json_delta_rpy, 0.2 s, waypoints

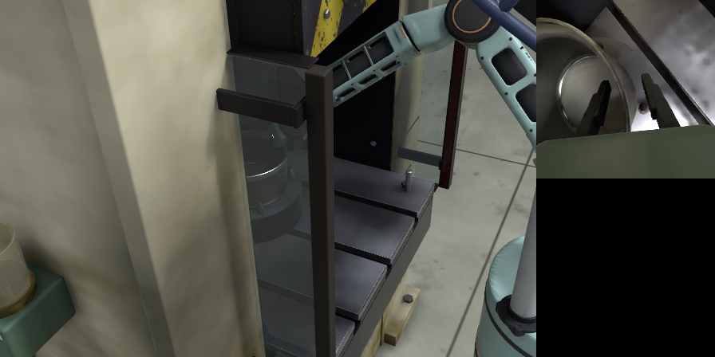R 590 441 122, 47 28 -84, 28 -95 -16, 44. Camera -683 743 1011, 79 -18 -59, -27 -96 -7

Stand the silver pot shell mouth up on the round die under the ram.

{"arm": {"position": {"x": -5.6, "y": -1.9, "z": 9.3}, "rotation": {"roll": 0.7, "pitch": -1.5, "yaw": -0.3}}}
